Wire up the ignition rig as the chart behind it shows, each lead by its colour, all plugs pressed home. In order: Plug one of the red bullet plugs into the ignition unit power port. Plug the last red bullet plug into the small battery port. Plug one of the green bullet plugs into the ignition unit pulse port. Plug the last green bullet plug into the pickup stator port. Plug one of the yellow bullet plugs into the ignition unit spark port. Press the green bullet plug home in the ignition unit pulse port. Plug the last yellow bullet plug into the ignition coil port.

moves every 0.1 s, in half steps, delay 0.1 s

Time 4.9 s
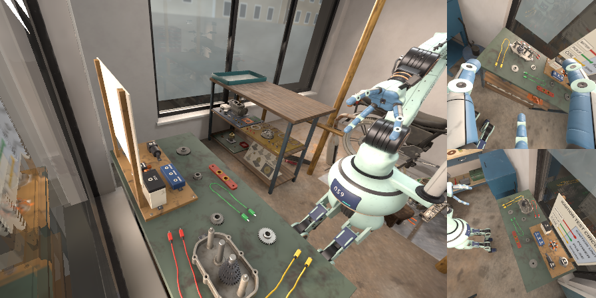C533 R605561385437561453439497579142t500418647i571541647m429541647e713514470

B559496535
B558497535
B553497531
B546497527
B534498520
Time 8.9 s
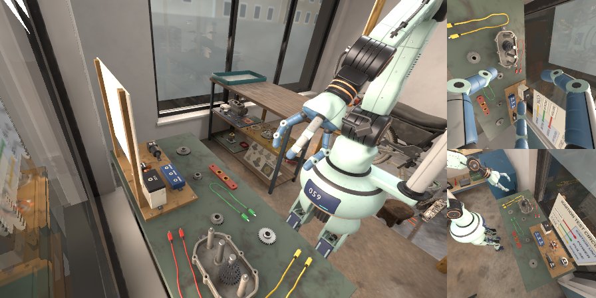C533 R545569349449580470415447502078t500447647i538522647m462522647e639483422

R449536484543466506500t500511500i489494500m511494500
R452534483541468505500t500512500i489494500m511494500
R452536483541468505500t500512500i489494500m511494500
R452538483542466504500t500512500i490494500m510494500
R454536484539466500500t500513500i495497500m505497500
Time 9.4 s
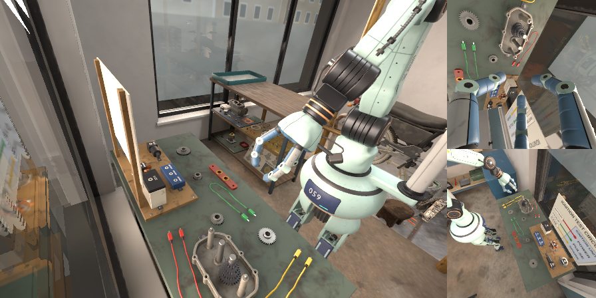C533 R532579344451586487425451456044t500463647i523513647m477513647e621485406

R454536484540464498500t500512500i496497500m504497500
R454538484540466498500t500507500i498499499m502499499
R455538483540466498500t500507497i488493495m512493495
R455540483540464495500t500505500i499499500m501499500
R454542484539466493500t500508497i490494496m510494496
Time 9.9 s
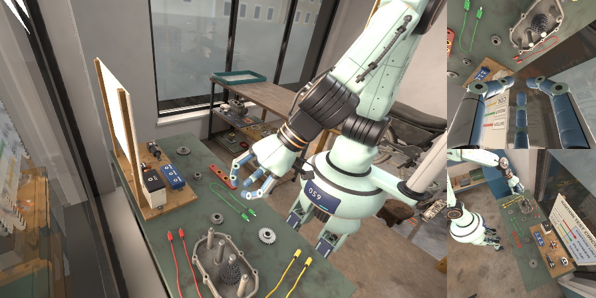C533 R519590340454589505446477419019t500478646i513508645m487508645e605492391

R453542486539466493500t500515494i484491490m516491490
R453544486540464491500t500500501i504502501m496502501
R454544484538466490500
R454546484538468487500
R453550486539466485500
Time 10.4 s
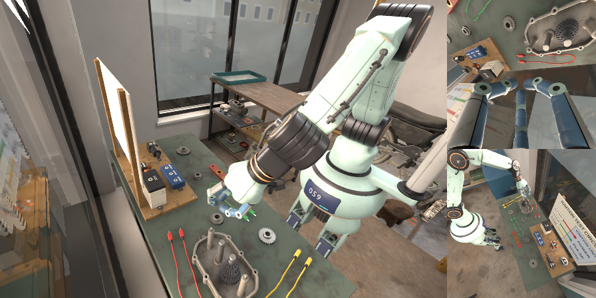C533 R507601336457587524475514404016t500482646i514507645m486507645e590504377

R451552488539466485500i502502501m498502501
R451552488538468483500
R451556488536468482500
R448562490537468480500
R448566493538468478500
